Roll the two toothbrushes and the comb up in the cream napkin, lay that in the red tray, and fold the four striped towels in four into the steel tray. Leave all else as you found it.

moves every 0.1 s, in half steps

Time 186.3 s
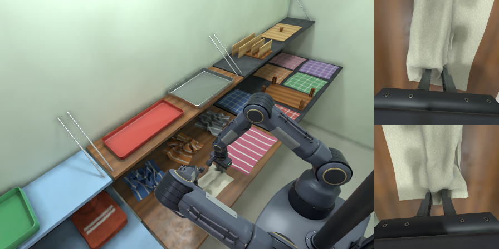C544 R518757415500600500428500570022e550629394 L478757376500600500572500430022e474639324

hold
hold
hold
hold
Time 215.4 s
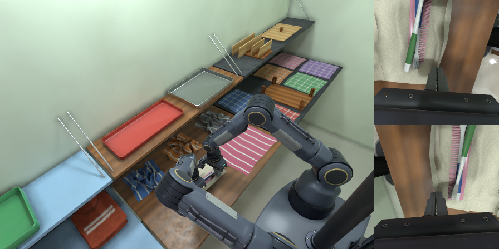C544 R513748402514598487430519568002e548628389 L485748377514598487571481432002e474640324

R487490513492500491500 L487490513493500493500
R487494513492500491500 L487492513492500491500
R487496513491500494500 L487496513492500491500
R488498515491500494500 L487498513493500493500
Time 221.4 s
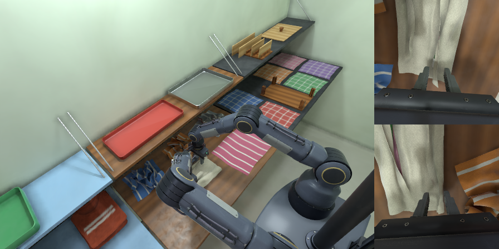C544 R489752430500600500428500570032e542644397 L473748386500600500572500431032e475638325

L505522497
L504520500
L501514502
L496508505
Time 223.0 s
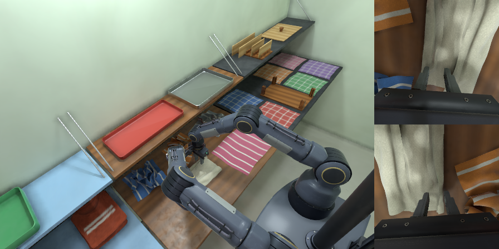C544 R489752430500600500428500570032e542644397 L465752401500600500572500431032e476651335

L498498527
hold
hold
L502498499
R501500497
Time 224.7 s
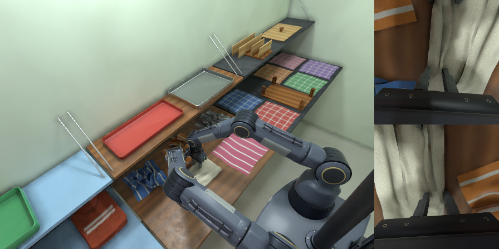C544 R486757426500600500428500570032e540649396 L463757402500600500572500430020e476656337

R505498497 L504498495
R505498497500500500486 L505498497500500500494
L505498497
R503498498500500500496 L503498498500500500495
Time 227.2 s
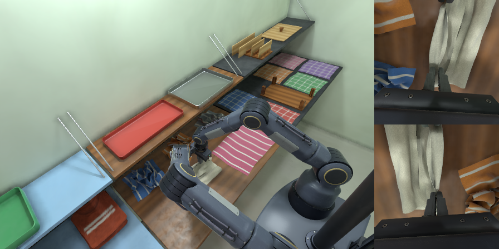C544 R491743422493600507429490569002e546632389 L467743398493599507572510431007e477640329

hold
R509482492503500505500 L509482492502500503500
R517468485506500506500e515464474 L517468485506500506500
R523460481507500507500 L522462482507500507500
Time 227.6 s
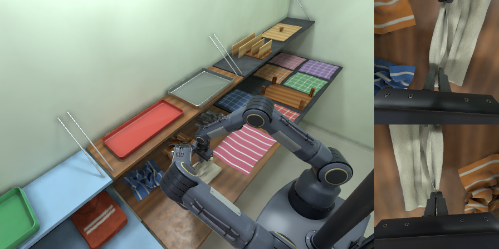C544 R493739420490599509429486569002e547627387 L469739396490599510571514431007e478636327

R524468478507500507500 L521470480507500507500
R525478480507500507500 L523478481507500507500
R524486478506500506500 L524484478507500507500
R526492477506500506500 L526490477507500507500
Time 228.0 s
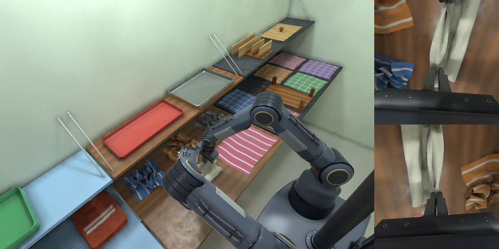C544 R497735416485598514430480568002e551620382 L473735392485598515570521432007e482628324

R527496476507500507500 L525496475506500506500
R529500475509500506500 L527502476506500506500
R528502473507500507500 L529504475505500508500
R531506471507500507500 L530504472505500508500
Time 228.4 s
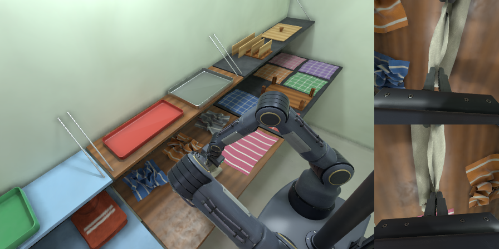C544 R503735411480596519431473567002e554616376 L478736387480596519569528433007e486622323

R532506473507500507500 L528506473506500506500
R522504482 L519504481
L509502492501500502500
hold
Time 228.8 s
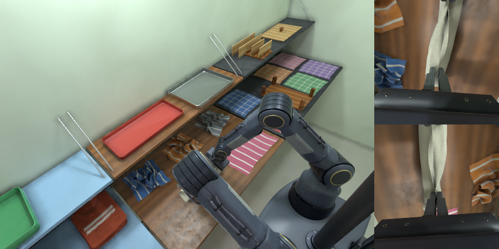C544 R506736408478595521432469566002e554614372 L481736384478595521569531434007e490619323

hold
hold
hold
hold
R506508491 L510506489
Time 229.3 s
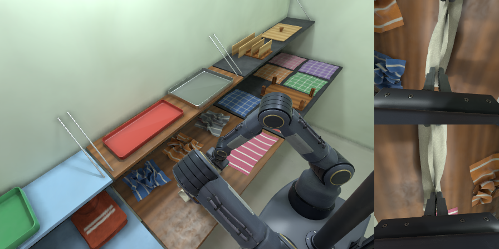C544 R506736408478595521432469566002e554614372 L481737384478595521569531434007e490619324

R510516486499500498500 L517516478499500498500
R513522483 L521522470
R511522484498500497500 L520522471499500498500e499506506
R512522485496500498500 L517522475496500498500e497508507
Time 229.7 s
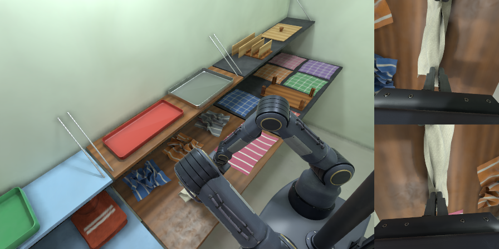C544 R508741404480596520431471566002e552616371 L485741378479596521569529434007e491619325

R510522486 L515522479e498508508
R510522489499500498500 L516522480496500498500
R509522487498500497500 L513522480
R507520489 L510522482499500498500
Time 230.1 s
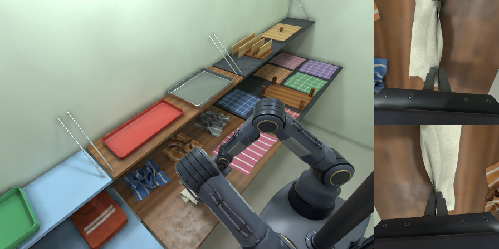C544 R509745402481596519431473567002e550619372 L487745375481596519569527433007e491620327

R509522492499500498500 L511522484498500497500
R507522493498500497500 L510520486
R506520494 L508520490497500499500
R507518496 L506520491
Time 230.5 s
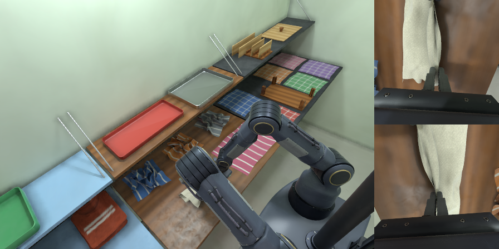C544 R510750400483597517430476567002e548622372 L489750372482597517570525433007e491622329

R508518497 L506518494
R505516497 L506516494
R503516498 L504516495
R503510501500500500500 L502510496
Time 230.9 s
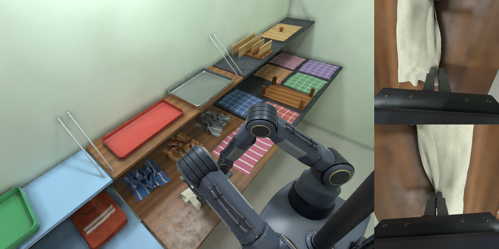C544 R511754400483597517430476567002e546624373 L490754372482597517570525433007e491625332

R503502501
hold
hold
R504500500 L506502494
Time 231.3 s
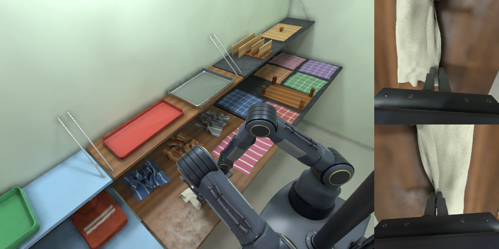C544 R511754400483597517430476567002e545624373 L490754372482597517570525433007e491625333

R506504499 L510504489
R505504497 L511504488
R505502497500500500514 L508502490500500500513
L506500494
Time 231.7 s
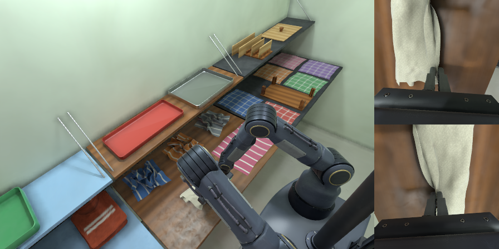C544 R512755399483597517430476567002e545625373 L492755370482597517570525433006e491625333

R505500497500500500517 L505500497500500500516
R507498493 L507498496
R511498488500500500520 L511498491500500500510
R518496484 L515496486
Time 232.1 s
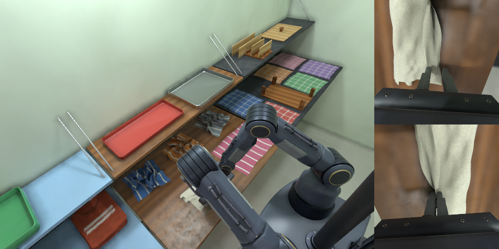C544 R513755398483597517430476567002e545624372 L492755369482597517570525433024e491625333

R522496479500500500524 L517496485
R519492481 L514494489
R516492488500500500527 L511492491500500500513
R512488497498500497500 L503488493496500498500
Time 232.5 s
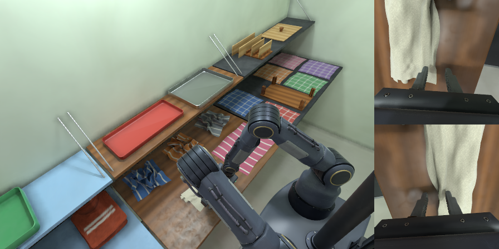C544 R517754394483597517430476567038e546622370 L495754366482597517570524433037e492624332

R509482506495500496511 L496482498494500494512
R508474514494500494500 L490474504493500493500
R511472517493500493511 L486472504494500494511
R510472520493500493500 L482474504494500494500
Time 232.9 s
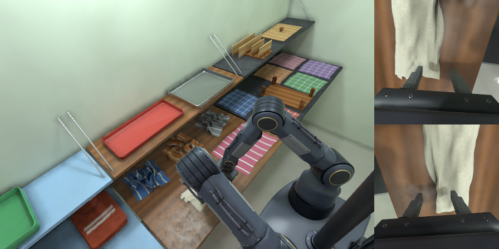C544 R518749397488598512429483568060e550619374 L493749367487598512571518432060e492621328

R512478523493500493506 L477478505493500493506
R509486525493500493500 L476484508492500491500
R504490528493500493506e507502531 L474490511495500492506
R498494534493500493500 L467494516495500492500
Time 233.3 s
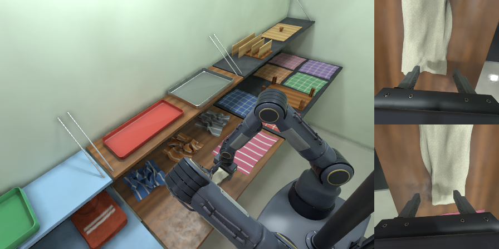C544 R520746403493599507428490569072e554617381 L487746369493599508572511431072e484623321

R494494539494500494506 L461496520494500494506
R490496544494500494500 L455496526494500494500
R486496549493500493506 L451496531494500494506
R480498555493500493500 L446498534493500493500
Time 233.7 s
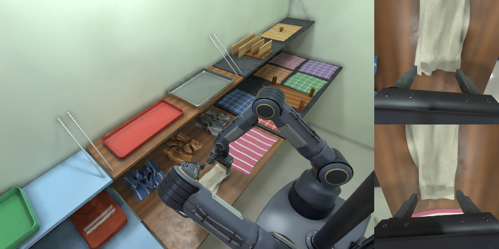C544 R517745413498600502428497569084e555620389 L477745375497600503572504431084e478629319

R479498553494500494500 L447498536494500494500
R487498536 L464498522495500496500
R497498511499500498500
L502498499
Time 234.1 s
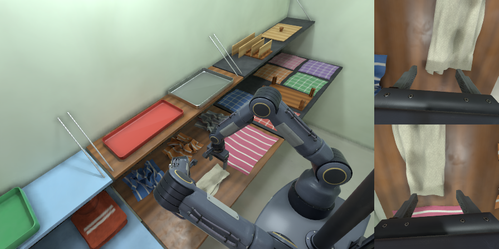C544 R515745419500600500428500569084e555623394 L471745379500600500572499431084e475635320

hold
R502502499500500500497 L502502499501500502497
R507516496 L503516498
R511530491 L505530497
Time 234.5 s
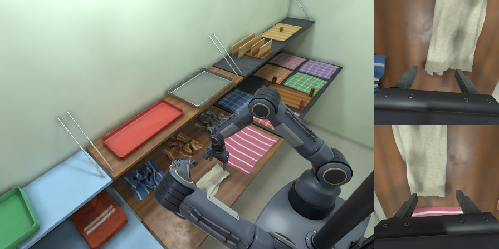C544 R515748418501600500428501569084e554624394 L472748379500600500572500431081e475635321

R511536491 L506534499500500500496
R507532493501500502495 L505530497
R504528495 L503528498
R503524498 L502524499
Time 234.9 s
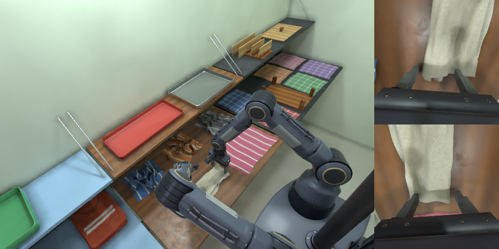C544 R516754417500600500428500569078e552628395 L472754378500600500572500431078e474639323

R502520499 L502520499
R502514499500500500484 L502514499500500500484
R500506500 L502506499
R499502503500500500482 L500502500500500500482
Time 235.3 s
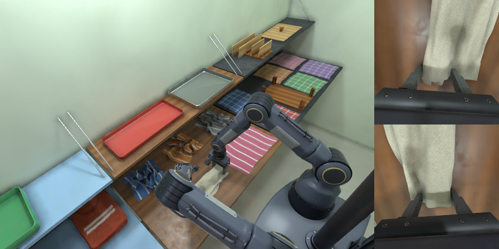C544 R516757417500600500428500569056e550630396 L472757378500600500572500431056e474641325

hold
R500498500500500500490 L500498500500500500490
R500498500500500500490 L500498500500500500490
R498498501500500500490 L501498502500500500490
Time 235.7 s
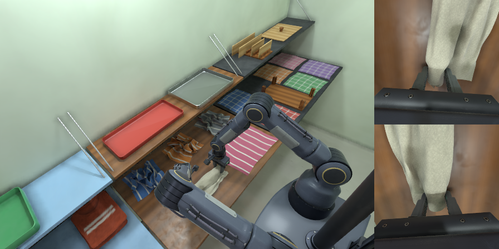C544 R516757417500600500428500569030e550631396 L472757379500600500572500431030e473641325

R499498503500500500490 L501498502500500500490
R498498501500500500490 L501498502500500500490
R498498501500500500490 L500498500501500502490
R500500500500500500491 L500498500501500502491
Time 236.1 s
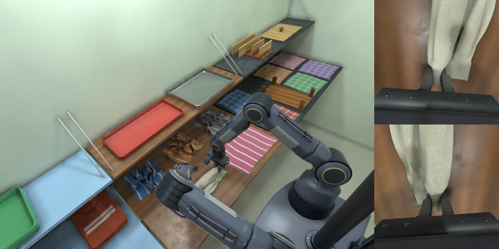C544 R515757418500600500428500569011e550631397 L472757379500600500572500431010e473641325

R500500500501500502492 L500498500500500500492
R502500499501500502495 L500500500500500500495
hold
R503500501
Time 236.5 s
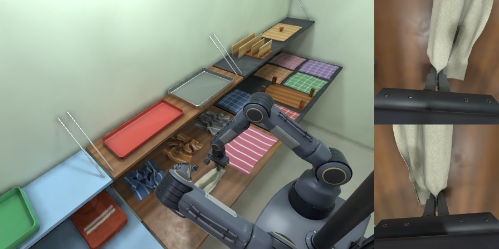C544 R515757418500600500428500569004e550631397 L471757379500600500572500431004e473641325

hold
hold
R503500501500500500490 L501500497500500500490
hold
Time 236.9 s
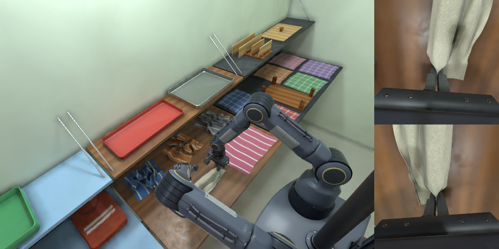C544 R515757418500600500428500569004e550631397 L471757379500600500572500430004e473641325

hold
hold
hold
R503492501e494494494 L502490499e498494501
R503476501e494478494 L502474499e498478501
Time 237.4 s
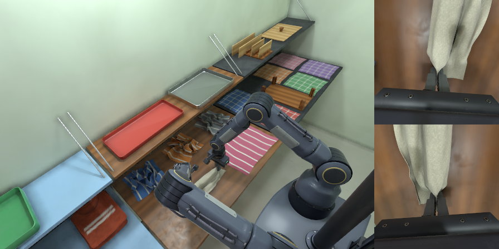C544 R515756418500600500428500569004e550630396 L471756379500600500572500431004e473641325

R502456499e496462498 L500456500e500462500
R502444499e502452499 L502446499e502452499
R502446499e502454499 L502446499e502454499
R503450501e500456500 L502450499e500456500
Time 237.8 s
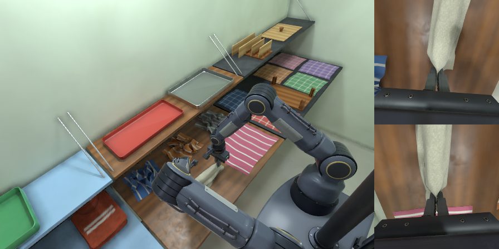C544 R515745418500600500428500569004e550621396 L471745379500600500572500430004e474631324

R503456501e499460503 L502456499e498460501
R502462499e495464503 L502462499e498464504
R502476499e493478504 L502476499e497476507
hold
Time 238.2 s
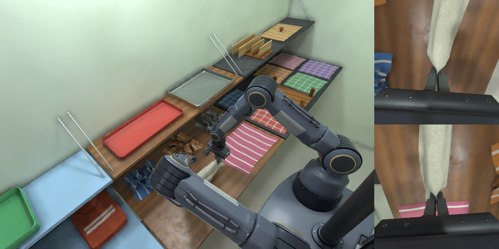C544 R515739418500600500428500569004e550613396 L472739379500600500572500431004e473624325

hold
hold
hold
hold
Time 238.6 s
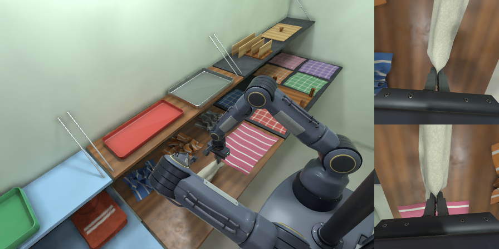C544 R515739418500600500428500569004e550613396 L471739379500600500572500431004e473624325

hold
hold
hold
hold
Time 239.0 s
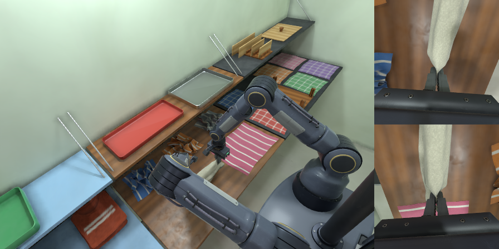C544 R515739418500600500428500569004e550613396 L471739379500600500572500431004e473624325

hold
R502494499 L501494497
R501474497504500502500 L498472497503500505500
R498448497507500507500 L497448495507500507500
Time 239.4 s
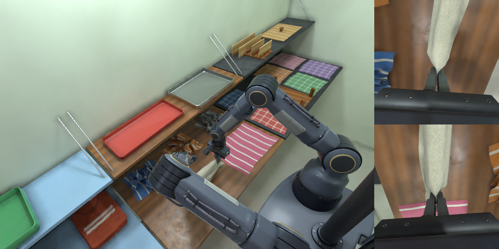C544 R515736418499600502428498569004e550611395 L471736379498600502572503431004e474622324

R495434496509500511500 L497432495509500511500
R493432497509500511500 L494432494509500511500
R492434498511500510500 L492432495509500511500
R492434498510502508500 L492432495508500509500
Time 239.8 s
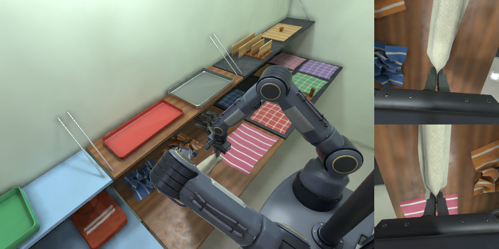C544 R513722417491599508429488569004e556601389 L470722378491599509571513431004e478610318

R492434498510502508500 L492434495508500509500
R488432500509500511500 L491434496509500511500
R489434497509500511500 L491432496509500511500
R487432499511500510500 L489430497509500511500
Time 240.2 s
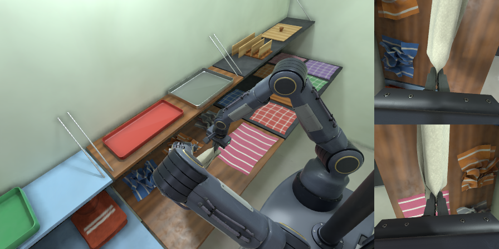C544 R510709417484598515430478568004e563592383 L467708377484598515570522432004e483601310

R487432499510500508500e526470462 L488430496511500510500
R486430500511500510500 L488430496511500510500
R483428499509500511500 L486428497509500511500
R484424501509500511500 L483426499509500511500
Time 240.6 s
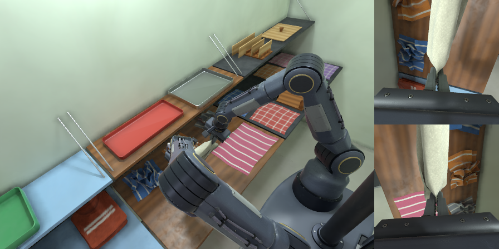C544 R507694417478595521432469566004e569586376 L464694377477595522568532434004e488593302

R480422503511500510500 L481422500509500511500
R478422502512500511500 L478422499509500511500
R475424502512500511500 L478424499510500513500
R476428503509500511500 L478428502512500511500
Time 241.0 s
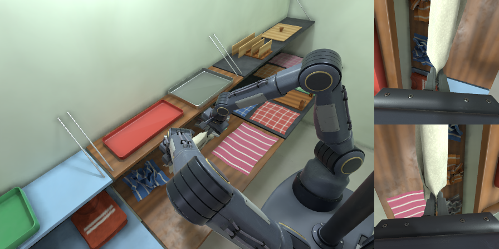C544 R502679417470591529434459563004e576582370 L460679377470591529565541437004e493588294

R475430506509500511500 L476428503511500510500
R474432507512500511500e511492476 L473432505509500511500
R474438507512500511500 L473438505509498511500
R470442509511500510500 L471442506510498513500
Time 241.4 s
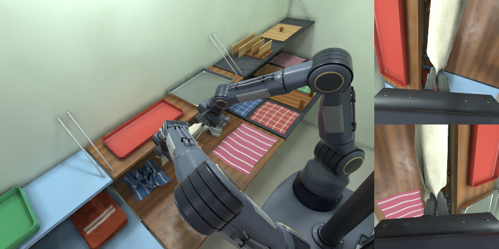C544 R496665419464586535438449560004e580580366 L454665378464586535562550440004e497585289

R468448513509502511500 L470446509509500511500
R463450516509500511500 L465450515509500511500
R457450522509500511500 L459448521511500510500
R451452528510500508500 L454450524511500510500
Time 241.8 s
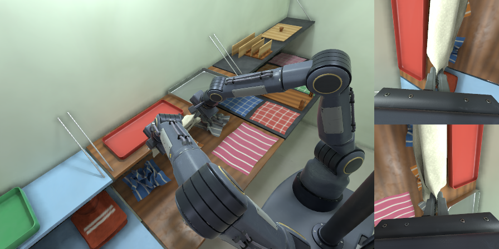C544 R488655423458581540442442557004e578580366 L446655382458581541559559444004e498585288

R448456530508500509500 L451456528508500509500
R447462533508500509500 L448462530508500509500
R448472537509500511500 L450472534508500509500
R448482537508500509500 L450480534508500509500e472520522
